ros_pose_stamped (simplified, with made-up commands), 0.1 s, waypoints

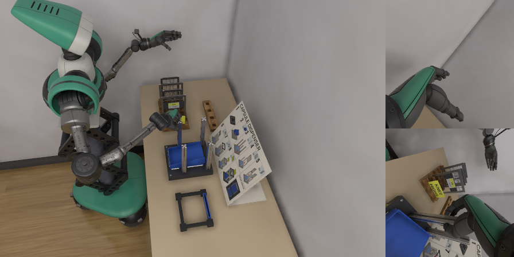R 449 -217 195, 57 2 -82, -4 100 0, 15, tips 13 29 124, 24 60 125, 6 59 125, -10 43 55, -22 41 51. L 496 253 375, 80 -59 -5, -58 -76 -29, 96, tips 15 12 123, 21 -106 124, 4 -106 125, -13 -107 122, -28 -104 102. Base. Camera 332 -1114 1209, 14 65 -75, 98 -18 3
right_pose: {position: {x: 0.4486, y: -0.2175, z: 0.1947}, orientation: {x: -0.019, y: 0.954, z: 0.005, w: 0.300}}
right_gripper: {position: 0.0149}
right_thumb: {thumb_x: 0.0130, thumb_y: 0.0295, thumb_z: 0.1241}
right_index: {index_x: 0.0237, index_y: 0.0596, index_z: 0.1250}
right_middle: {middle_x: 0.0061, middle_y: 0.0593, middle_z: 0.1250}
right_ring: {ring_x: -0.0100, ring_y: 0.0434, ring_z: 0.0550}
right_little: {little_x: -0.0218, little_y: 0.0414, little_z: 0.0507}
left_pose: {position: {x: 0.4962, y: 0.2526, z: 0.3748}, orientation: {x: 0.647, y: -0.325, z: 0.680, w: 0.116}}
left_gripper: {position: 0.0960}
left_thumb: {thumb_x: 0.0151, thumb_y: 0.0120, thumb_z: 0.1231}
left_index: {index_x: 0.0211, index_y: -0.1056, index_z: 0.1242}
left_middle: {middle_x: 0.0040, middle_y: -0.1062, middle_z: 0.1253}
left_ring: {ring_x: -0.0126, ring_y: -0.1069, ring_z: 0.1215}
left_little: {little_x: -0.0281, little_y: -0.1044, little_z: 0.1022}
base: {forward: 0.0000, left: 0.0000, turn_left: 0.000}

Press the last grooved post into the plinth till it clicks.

right_pose: {position: {x: 0.4489, y: -0.2184, z: 0.1993}, orientation: {x: -0.026, y: 0.957, z: 0.005, w: 0.289}}
right_gripper: {position: 0.0012}
right_thumb: {thumb_x: 0.0166, thumb_y: 0.0416, thumb_z: 0.1211}
right_index: {index_x: 0.0229, index_y: 0.0547, index_z: 0.1235}
right_middle: {middle_x: 0.0061, middle_y: 0.0535, middle_z: 0.1222}
right_ring: {ring_x: -0.0101, ring_y: 0.0433, ring_z: 0.0556}
right_little: {little_x: -0.0210, little_y: 0.0405, little_z: 0.0515}
left_pose: {position: {x: 0.4987, y: 0.2520, z: 0.3744}, orientation: {x: 0.651, y: -0.322, z: 0.678, w: 0.116}}
base: {forward: 0.0001, left: 0.0006, turn_left: 0.000}
